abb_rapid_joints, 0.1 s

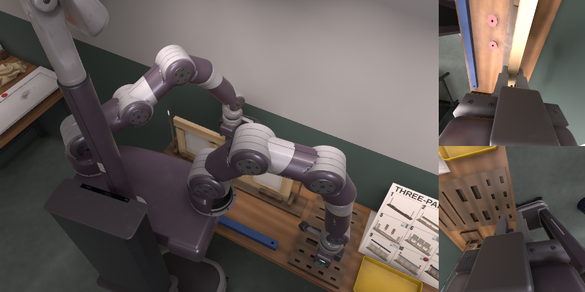R joints 84 38 50 80 0 12 16, 101 -538 152, 0 0 -100, -99 17 0, 21. L joints -43 73 -27 100 0 35 123, 404 -133 240, -2 1 -100, 99 -17 -2, 19. Torso joints 893. Base. Camera -400 -393 1276, 58 22 -78, 34 -94 -2
T_ROB_R: MoveAbsJ [83.6,37.7,50.0,80.1,0.4,12.0,15.8], vmax, fine, tool0;
T_ROB_R: g_MoveTo 21.0;
T_ROB_L: MoveAbsJ [-42.9,73.1,-27.2,99.7,0.5,35.3,122.9], vmax, fine, tool0;
T_ROB_L: g_MoveTo 18.7;
Set_torso [893.3];
Set_base [0.0,0.0,0.0];

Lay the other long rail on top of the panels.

T_ROB_R: MoveAbsJ [83.7,37.9,49.9,79.9,0.3,12.1,15.8], vmax, fine, tool0;
T_ROB_L: MoveAbsJ [-42.9,73.3,-27.1,99.7,0.5,34.6,122.9], vmax, fine, tool0;
T_ROB_L: g_MoveTo 0.0;
